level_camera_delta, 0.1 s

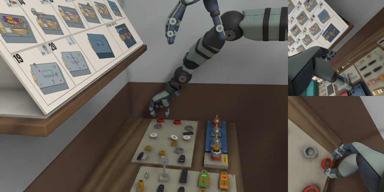R 40 485 1081, 0 100 0, -91 0 41, 39, tips 13 14 105, 20 65 105, 5 65 105, -8 34 56. L 98 87 558, 0 100 0, 100 0 -9, 81, tips 13 10 103, 18 -89 104, 3 -89 105, -11 -90 102. Base. Camera 1320, -2 34 94, 100 6 0

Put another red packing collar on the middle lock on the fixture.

R500512498500500500501t500500500m500500500r500499499 L500500500 B500500500
